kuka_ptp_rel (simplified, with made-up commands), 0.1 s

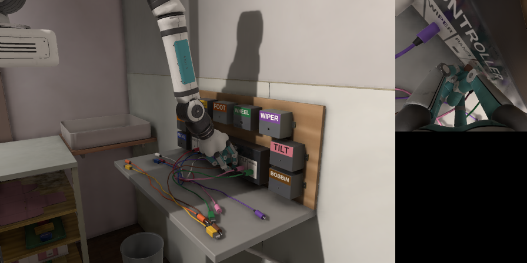R joints 12 73 96 -16 -25 95, 662 -99 69, 58 -1 -81, -2 -100 0, 14, tips 0 -4 143, -20 6 98, 6 20 150, -14 14 148, 9 3 130. Torso joints 970. Base. Camera 84 -833 415, 51 83 -24, 85 -53 -2

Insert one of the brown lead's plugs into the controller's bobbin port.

GRIP(0.0)
SET_thumb({thumb_x 0.0, thumb_y -12.3, thumb_z 6.4})
SET_middle({middle_x 9.3, middle_y 9.3, middle_z 4.4})
SET_ring({ring_x -5.0, ring_y 7.5, ring_z 2.7})
